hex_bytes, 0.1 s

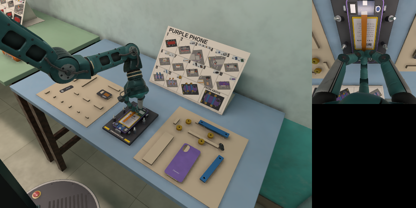R -46 663 677, 1 100 0, -44 0 90, 0, tips 0 -7 153, 7 4 153, -7 4 153. Base. Camera 719, 4 68 73, 100 -6 0

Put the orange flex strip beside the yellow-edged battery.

7FD80583F800800800FFF800800800800800800800800800800800800
